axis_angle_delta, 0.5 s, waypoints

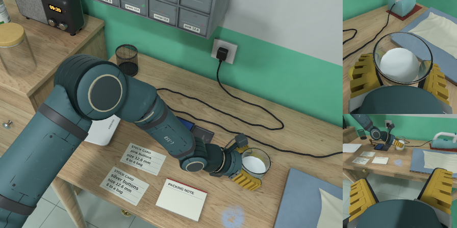R 442 -81 268, 52 80 -30, 85 -50 16, 87. L 696 310 118, 86 -20 -47, -23 -97 0, 70. Camera 316 0 870, 24 57 -78, 94 -33 5

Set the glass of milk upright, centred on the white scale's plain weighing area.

right position: 0.0 0.0 0.0
left position: -5.3 5.2 2.9; rotation: 0.04 -0.05 1.00 6.1; gripper: 5.4
